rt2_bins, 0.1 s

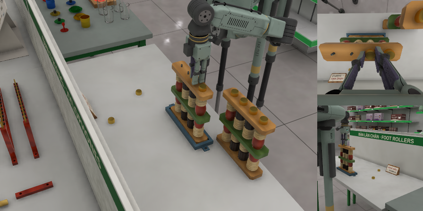R 671 105 266, 0 0 -100, 52 86 0, 26. Base. Camera 1620 596 1021, -63 -43 -64, -57 82 0

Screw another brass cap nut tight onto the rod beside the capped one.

0 128 128 128 128 128 86 255 128 128 128
